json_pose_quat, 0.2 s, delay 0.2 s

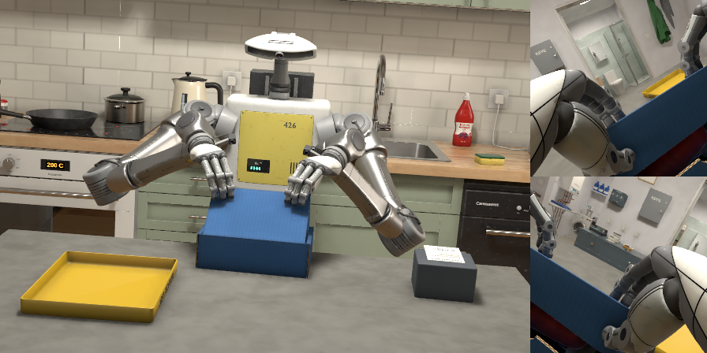R 707 -83 140, 39 33 -86, 87 18 47, 32, tips 15 28 133, 25 75 135, 6 78 135, -11 81 131. L 712 76 137, 43 -34 -84, -82 25 -52, 37, tips 15 -29 133, 24 -81 135, 6 -83 135, -11 -88 131. Base. Camera 2516 91 559, -98 -5 -20, -6 100 6
{"right": {"position": [0.707, -0.083, 0.140], "rotation": [0.059, 0.586, 0.765, 0.260], "gripper": 0.032, "thumb": [0.015, 0.028, 0.133], "index": [0.025, 0.075, 0.135], "middle": [0.006, 0.078, 0.135], "ring": [-0.011, 0.081, 0.131]}, "left": {"position": [0.712, 0.076, 0.137], "rotation": [0.080, -0.547, 0.787, -0.275], "gripper": 0.037, "thumb": [0.015, -0.029, 0.133], "index": [0.024, -0.081, 0.135], "middle": [0.006, -0.083, 0.135], "ring": [-0.011, -0.088, 0.131]}, "base": [0.000, 0.000, 0.000]}

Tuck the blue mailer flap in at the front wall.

{"right": {"position": [0.705, -0.083, 0.134], "rotation": [0.071, 0.583, 0.766, 0.263], "thumb": [0.014, 0.028, 0.133], "middle": [0.007, 0.078, 0.135], "ring": [-0.011, 0.080, 0.131]}, "left": {"position": [0.711, 0.076, 0.131], "rotation": [0.093, -0.542, 0.785, -0.285], "gripper": 0.031, "thumb": [0.015, -0.032, 0.134], "index": [0.025, -0.079, 0.135], "middle": [0.006, -0.079, 0.135], "ring": [-0.011, -0.087, 0.131]}}
